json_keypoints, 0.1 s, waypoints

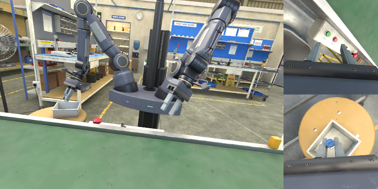R 269 -438 759, 54 -13 -83, -24 -97 0, 17. L 359 171 858, 40 -34 -85, 65 -55 53, 50. Camera 908 201 1089, -92 -25 -31, -29 95 10
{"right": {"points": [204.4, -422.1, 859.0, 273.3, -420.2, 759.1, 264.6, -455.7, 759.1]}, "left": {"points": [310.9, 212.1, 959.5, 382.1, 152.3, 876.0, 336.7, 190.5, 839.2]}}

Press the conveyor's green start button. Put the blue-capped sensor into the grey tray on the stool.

{"right": {"points": [203.4, -422.9, 856.3, 270.1, -429.9, 756.4, 265.2, -449.2, 756.4]}, "left": {"points": [311.0, 212.9, 959.2, 382.8, 153.6, 876.0, 336.9, 190.9, 839.0]}}
